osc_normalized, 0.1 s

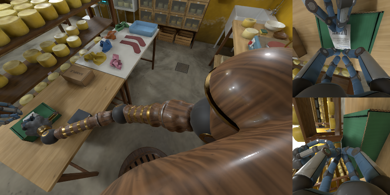R 732 473 121, 83 49 -26, -51 52 -68, 2, tips 0 -10 179, 11 1 179, 0 11 180, -11 1 179. L 804 537 149, 16 -30 -94, -94 25 -24, 16, tips 0 18 179, 17 0 179, 0 -17 178, -17 0 179. Base. Camera 97 -32 814, 46 -29 -84, -53 -85 1

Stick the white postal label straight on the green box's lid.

[0.005, 0.002, -0.013, 0.000, 0.000, 0.000, 1.00, 0.000, 0.000, 0.000, 0.000, 0.000, 0.000, 0.000, 0.000, 0.000, 0.000, 0.000, 0.000, 0.002, -0.032, -0.074, 0.000, 0.000, 0.000, 0.83, 0.000, 0.000, 0.000, 0.000, 0.000, 0.000, 0.000, 0.000, 0.000, 0.000, 0.000, 0.000, 0.000, 0.000, 0.000]
